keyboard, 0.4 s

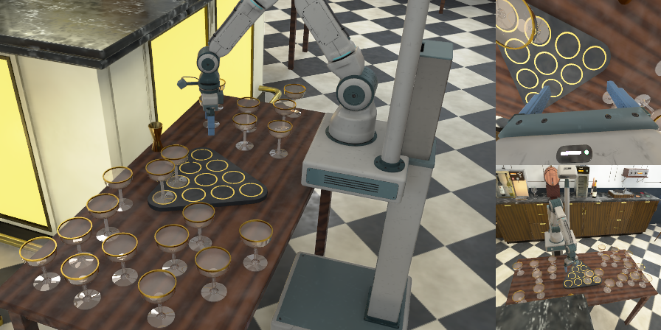R -119 845 1572, -1 100 0, -14 0 99, 106. Base. Camera 1015, 1 54 84, 100 -1 0

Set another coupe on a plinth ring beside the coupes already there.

> d59 f8 w70 e12 j1
